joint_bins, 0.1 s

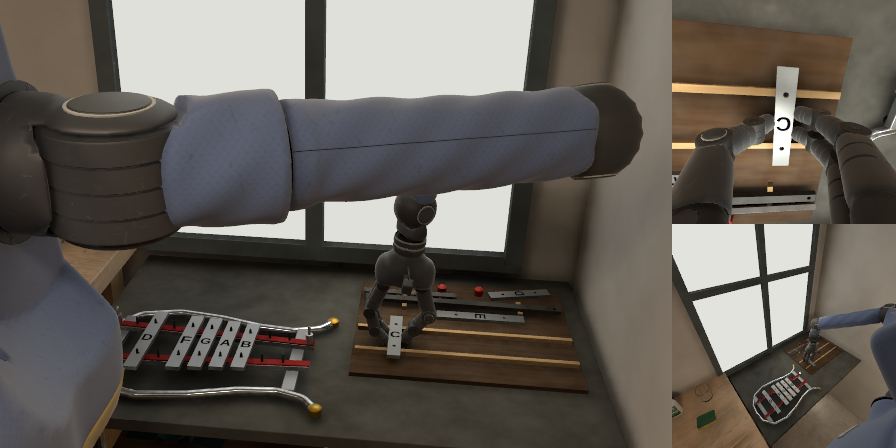R joints 90 65 -113 100 -65 0 33, 682 -498 34, -1 9 -100, -3 100 9, 22, tips 0 -23 177, 15 22 178, -15 21 179. Torso joints 768. Base. Camera -580 -538 827, 90 11 -41, 13 -99 2

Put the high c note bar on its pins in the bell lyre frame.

128 128 128 128 128 128 128 7 128 132 126 128 125 127 128 125 127 128 128 128 128
